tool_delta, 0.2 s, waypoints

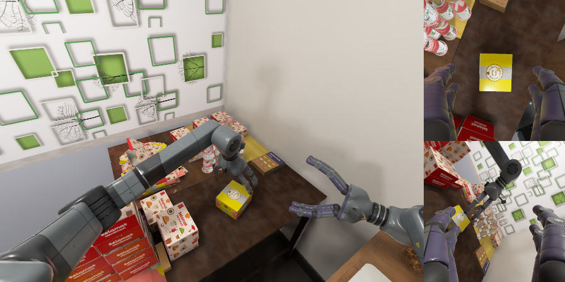R 304 497 420, -81 6 59, 21 -90 38, 151, tips 22 -87 176, 22 87 176, -22 87 176, -22 -87 176. L 101 633 577, 19 95 24, 78 0 -63, 151, tips 22 88 176, 22 -88 176, -22 -88 176, -22 88 176. Camera 821, 0 60 80, 100 0 0

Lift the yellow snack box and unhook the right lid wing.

R500494504500500496500 L499503519
